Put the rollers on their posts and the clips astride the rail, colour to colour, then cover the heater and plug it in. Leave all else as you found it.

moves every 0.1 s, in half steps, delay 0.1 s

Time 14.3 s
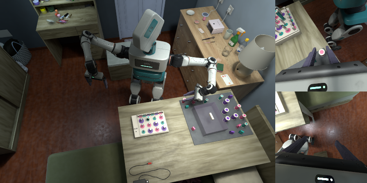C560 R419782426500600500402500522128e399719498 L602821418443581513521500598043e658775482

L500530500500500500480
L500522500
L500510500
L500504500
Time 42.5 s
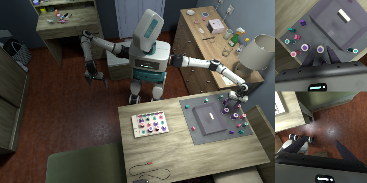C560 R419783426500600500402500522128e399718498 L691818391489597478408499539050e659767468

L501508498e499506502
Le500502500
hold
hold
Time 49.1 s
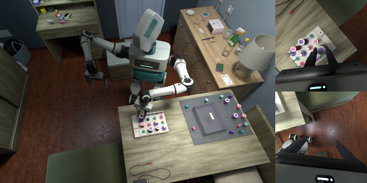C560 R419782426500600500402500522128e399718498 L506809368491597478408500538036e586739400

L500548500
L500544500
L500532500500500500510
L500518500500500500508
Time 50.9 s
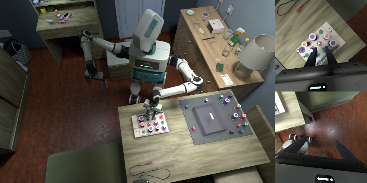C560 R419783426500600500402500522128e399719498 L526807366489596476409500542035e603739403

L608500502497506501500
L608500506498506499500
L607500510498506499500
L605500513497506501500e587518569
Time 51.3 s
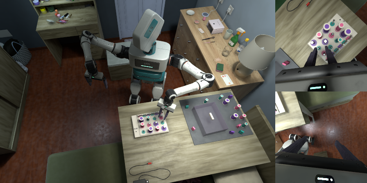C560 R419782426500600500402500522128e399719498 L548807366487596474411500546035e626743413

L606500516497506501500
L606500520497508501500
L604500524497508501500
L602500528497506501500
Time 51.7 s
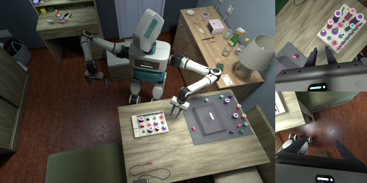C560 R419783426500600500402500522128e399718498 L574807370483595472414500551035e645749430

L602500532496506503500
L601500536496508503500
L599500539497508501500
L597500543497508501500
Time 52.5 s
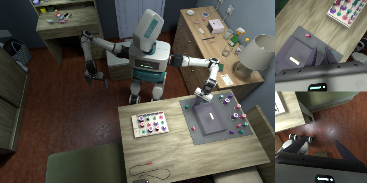C560 R419783426500600500402500522128e399719498 L619807389476592469420500561035e659769473

L589508559497506501500
L586512562497506501500
L584516565499506502500
L580522564499506502500e479526552
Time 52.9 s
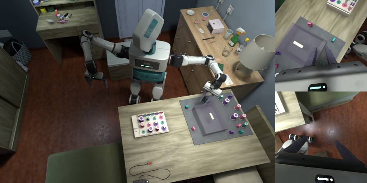C560 R419783426500600500402500522128e399718498 L638808402473591468423500564035e656778490

L571534559500506500500e479528543
L557542552500504500500
L535544533500502500500
L517538515500502500500
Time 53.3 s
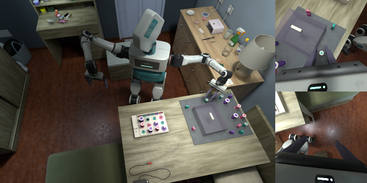C560 R419783426500600500402500522128e399718498 L652815413470590468426500567035e651783501

L505522504
hold
L500500500
hold
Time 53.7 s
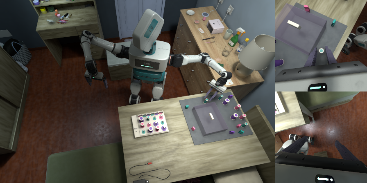C560 R419782426500600500402500522128e399718498 L654820415470590468426500568035e650784504

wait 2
L500516500
L500530500498500499500
L501534498e493514505
L501530498500500500480e495514502
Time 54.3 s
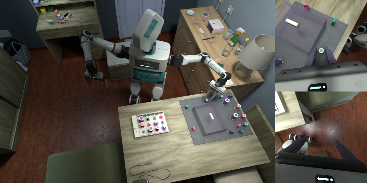C560 R419782426500600500402500522128e399718498 L654824415470590468426500568035e650785505

L500520500
L500510500
L500504500
hold
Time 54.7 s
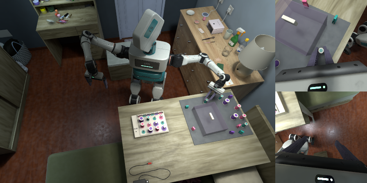C560 R419782426500600500402500522128e399718498 L654828415470590467426500568023e649787505

hold
hold
L500504500500500500490
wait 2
L500484500
L498460499
L488430492e514484480
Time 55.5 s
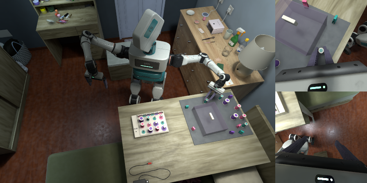C560 R419783426500600500402500522128e399719498 L654827415470590467426500568022e649786505

L479412483e521466475
L464414469e526450470
L448424457e525458457
L434440448e523472449
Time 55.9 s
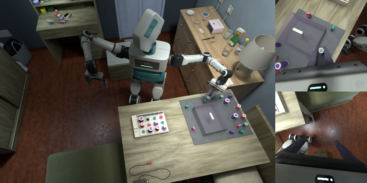C560 R419782426500600500402500522128e399718498 L649810411471590468426500568022e653779500

L426454442e521476439
L421466439e518476435
L419476438
L416484439
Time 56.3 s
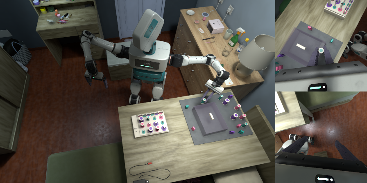C560 R419783426500600500402500522128e399718498 L633798399471590468426500568022e658773487

L413490442
L413496442
L412498444
L411498445
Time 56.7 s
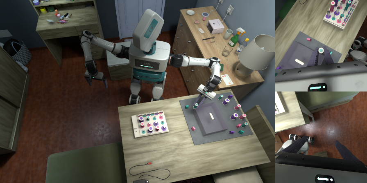C560 R419782426500600500402500522128e399718498 L614796386471590468426500568022e660765471

L408500446
L408500446
L409500449
L408498451e465468416
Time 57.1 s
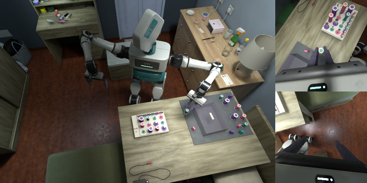C560 R419782426500600500402500522128e399718498 L593796374470590468426500568022e656759452

L405500454e460466418
L406498456498500499500
L405500458
L403498457
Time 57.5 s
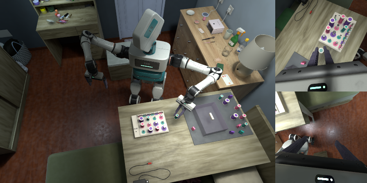C560 R419782426500600500402500522128e399718498 L572796363471590468426500568022e647751433

L402500459
L403500462
L402502463e426480442
L400504467
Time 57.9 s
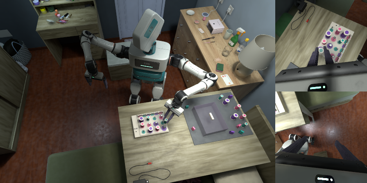C560 R419783426500600500402500522128e399718498 L550796355471590468426500568022e632747416

L400504467
L401508470
L403514471
L408522475
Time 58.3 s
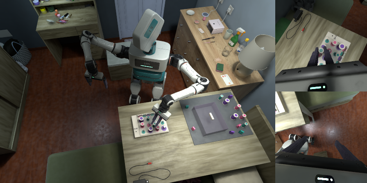C560 R419782426500600500402500522128e399718498 L527798347471590468427500568022e612744405

L421528479
L449532486
L477532493
L495518497
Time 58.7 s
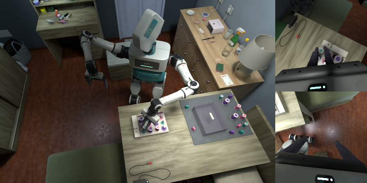C560 R419783426500600500402500522128e399718498 L510804343471590468427500568022e596747400

L500506500
hold
hold
hold
L502512501
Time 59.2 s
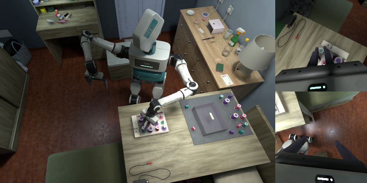C560 R419782426500600500402500522128e399718498 L509806343470590468427500568022e596748399

L504528502
L502542501
L500550500
L500542500e504514500
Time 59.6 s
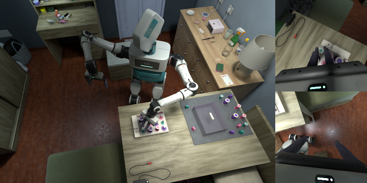C560 R419782426500600500402500522128e399718498 L510812343471590468427500568022e596750399

L500530500499500502510e504510500
L500518500500500500509e502502501
L500508500500500500500
hold
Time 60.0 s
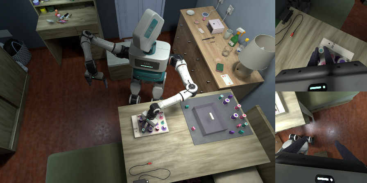C560 R419782426500600500402500522128e399718498 L510819343470590468426500568022e597753399

hold
hold
hold
hold
L500480500
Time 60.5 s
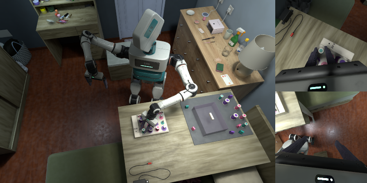C560 R419782426500600500402500522128e399718498 L510819343470590468426500568031e597753399

L504460502
L521452503501496498500
L541456507501492498519
L568472511503490499500
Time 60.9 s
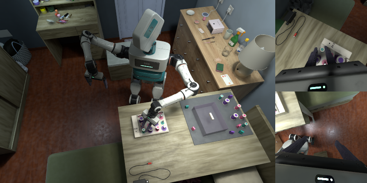C560 R419783426500600500402500522128e399718498 L513811343471590467425500566031e598749400

L592490516503488499500
L602498519503488499500
L602500519504486497500
L602500519504486497500
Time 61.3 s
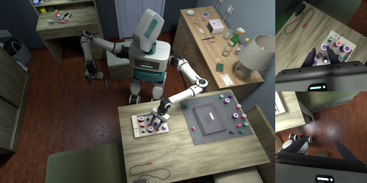C560 R419782426500600500402500522128e399718498 L533808347475590466419500559050e614748405

L604502520504486497500
L605502518504484497500
L605500518504484497500e562504550
L602500519504484497500e561502557
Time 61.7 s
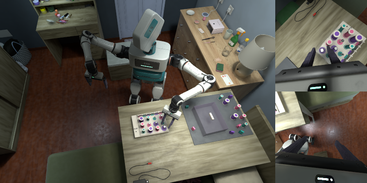C560 R419782426500600500402500522128e399718498 L557808351480591465413500549050e630750415

L602500519504484497500
L602502519504484497500
L602500519505484498500
L605500518505484498500
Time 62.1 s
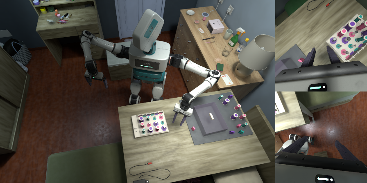C560 R419782426500600500402500522128e399719498 L580808355486592465408500538050e643752428

L604502520504484497500
L604502520503482499500
L602500519503482499500
L602500519504484497500
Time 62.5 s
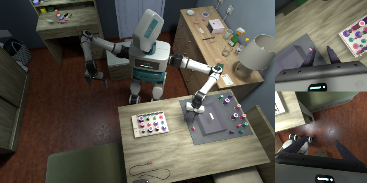C560 R419782426500600500402500522128e399719498 L603808359490593465403499526050e652756441

L604500520505482498500
L604500520505482498500
L602502519503484499500
L602502519503484499500
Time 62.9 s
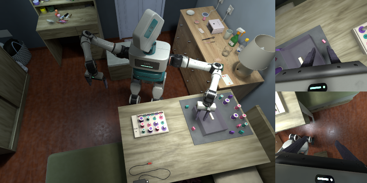C560 R419782426500600500402500522128e399719498 L626808363496595468401500513050e656759452

L602500519503482499500
L602500519505482498500
L604500520505484498500
L604500520503484499500
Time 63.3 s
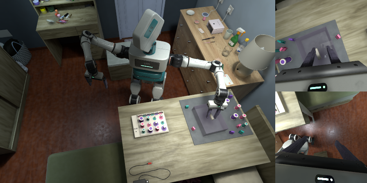C560 R419782426500600500402500522128e399719498 L649808367500595470400500500050e658761460

Re499500502 L602500519503484499500e501510512
L602502519503484499500
L602504519503484499500
L602506519503484499500
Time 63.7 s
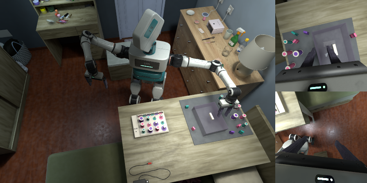C560 R419782426500600500402500522128e399718498 L673809372503596472401499488050e659763462

L602508519503486499500
L602512519504486497500
L599518517504486497500
L589528514501488498500
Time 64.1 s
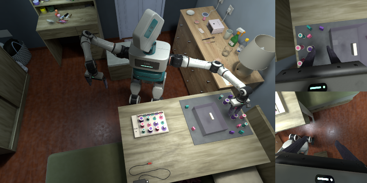C560 R419782426500600500402500522128e399718498 L695811376505597475403499477050e658761459

L574536512501490498500
L549538508501492498500
L523534502
L507520499
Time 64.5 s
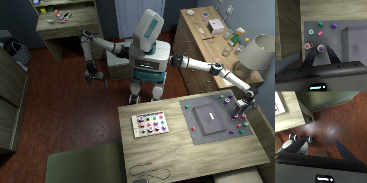C560 R419782426500600500402500522128e399718498 L709819379507597477405499470050e656759452

L501506498
hold
hold
hold
L497514496
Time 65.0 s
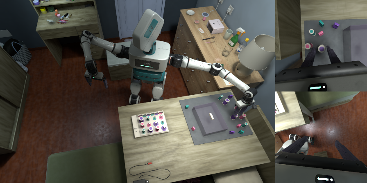C560 R419782426500600500402500522128e399718498 L710821378507597477405500470050e656760452

L496528494
L497534496
L500532500500500500479
L500520500
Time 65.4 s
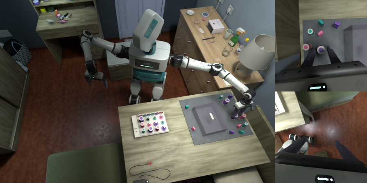C560 R419782426500600500402500522128e399718498 L709826378507597477405500470050e656760451

L500510500
hold
hold
hold
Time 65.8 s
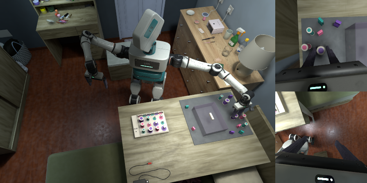C560 R419782426500600500402500522128e399718498 L709829378507597477405500470037e656761451

hold
hold
L500480500500500500490
L496458498
L485434499
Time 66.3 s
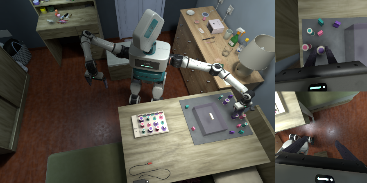C560 R419782426500600500402500522128e399718498 L709826378507597476405500470037e656760451

L472418498
L453418495
L432428494
L418444491502500501500
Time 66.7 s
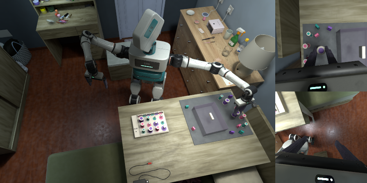C560 R419782426500600500402500522128e399718498 L701808377508597476405500470037e657759455

L407460490
L401472489
L399480489
L397488488
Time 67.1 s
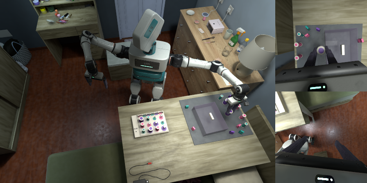C560 R419782426500600500402500522128e399718498 L680800375508597477405501470037e658760459

L394494489
L394498489
L394502489
L395502487
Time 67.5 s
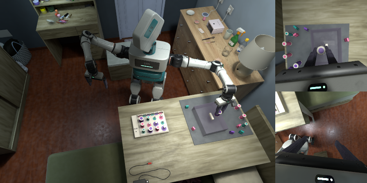C560 R419782426500600500402500522128e399718498 L657798372508597477405501470037e658760458

L397502488
L396500489
L398500490e485486462
Re500496500 L399500489e483478456
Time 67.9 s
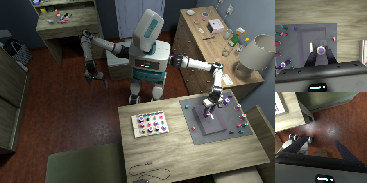C560 R419782426500600500402500522128e399718498 L634798370508597477405500470037e656758452

L397500488e480474455
L397500488500500500500
L397500488
L397500488
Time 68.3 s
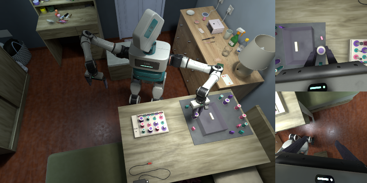C560 R419783426500600500402500522128e399718498 L611798367508597477405501470037e652753441

L399500489
L398500490
L396500489
L397500488
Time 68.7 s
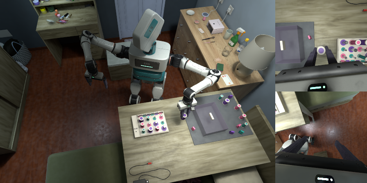C560 R419782426500600500402500522128e399718498 L588798365508597477405501470037e642748427

L399502489e436476444
L399502489e433474450
L397502488
L399508489
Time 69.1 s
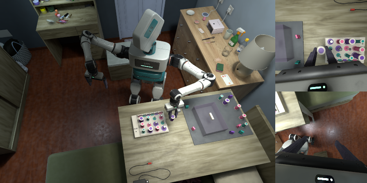C560 R419782426500600500402500522128e399718498 L565799363508597477405501470037e628743414

L400512487
L406516488
L419522492
L447528494
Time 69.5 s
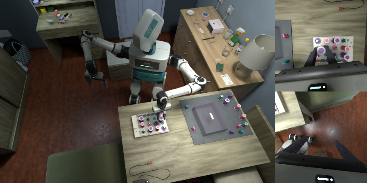C560 R419783426500600500402500522128e399718498 L543802360508597478405501470037e609742404

L475528497
L490516497
L497506501
hold
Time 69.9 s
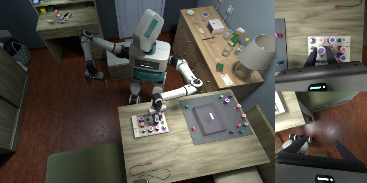C560 R419782426500600500402500522128e399718498 L537807360507597477405500470037e603744402

hold
hold
L501512503498500499500
L501528503
L499542502
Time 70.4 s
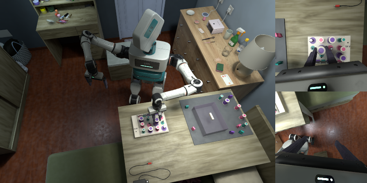C560 R419782426500600500402500522128e399718498 L538808360507597477405500470037e603744402

L500546500
L500542500
L500532500499500502510
L500518500500500500508
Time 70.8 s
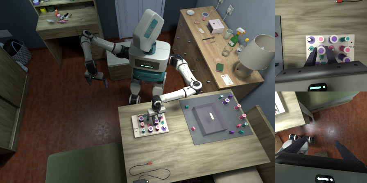C560 R419782426500600500402500522128e399718498 L538817360508597477405500470037e603749401

L500506500500500500500
L500502500
hold
hold
